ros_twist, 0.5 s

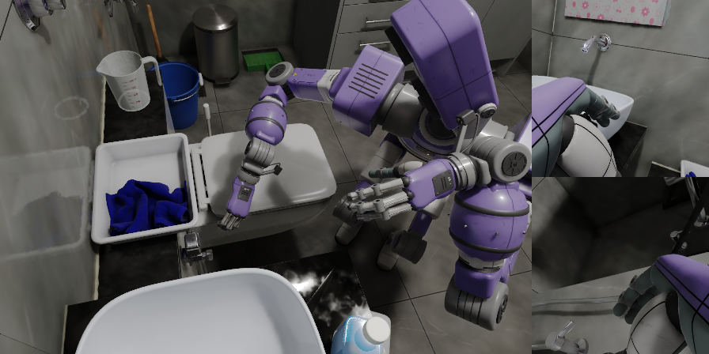R 485 -378 526, 26 -41 -87, 84 54 -1, 42, tips 15 19 124, 21 75 126, 4 75 126, -13 76 121. L 468 -61 947, 25 -78 -57, -92 0 -40, 96, tips 15 12 123, 21 -106 124, 4 -106 125, -13 -107 122. Camera 871 -15 1466, -49 -31 -81, -58 82 4

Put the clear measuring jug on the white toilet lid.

right_twist: {linear: {x: -0.085, y: -0.064, z: 0.171}, angular: {x: 0.44, y: -0.30, z: -0.39}}
right_gripper: {position: 0.042}
right_thumb: {thumb_x: 0.000, thumb_y: 0.000, thumb_z: 0.000}
right_index: {index_x: 0.000, index_y: 0.000, index_z: 0.000}
right_middle: {middle_x: 0.000, middle_y: 0.000, middle_z: 0.000}
right_ring: {ring_x: 0.000, ring_y: 0.000, ring_z: 0.000}
left_twist: {linear: {x: 0.000, y: 0.000, z: 0.000}, angular: {x: 0.00, y: 0.00, z: 0.00}}
left_gripper: {position: 0.096}
left_thumb: {thumb_x: 0.000, thumb_y: 0.000, thumb_z: 0.000}
left_index: {index_x: 0.000, index_y: 0.000, index_z: 0.000}
left_middle: {middle_x: 0.000, middle_y: 0.000, middle_z: 0.000}
left_ring: {ring_x: 0.000, ring_y: 0.000, ring_z: 0.000}
